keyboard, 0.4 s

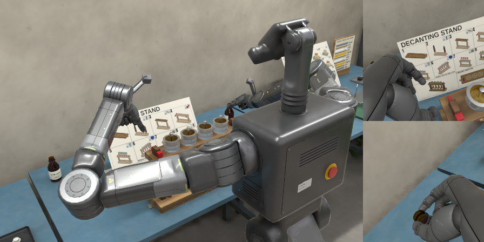R 211 761 1658, -82 48 31, 38 6 92, 8, tips 15 29 124, 15 60 125, 6 44 68, -10 40 59, -21 40 54. L -171 563 1087, 35 91 23, 55 0 -84, 26, tips 15 -18 124, 15 -75 126, 6 -43 74, -10 -41 66, -22 -39 59. Base. Camera 910, -2 45 89, 100 4 0

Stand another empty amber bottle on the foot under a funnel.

R> a34 r30 s56 k8 q11 j7 x8 middle 0 0 -2 ring 0 1 -1 little 0 1 -1 L> x1
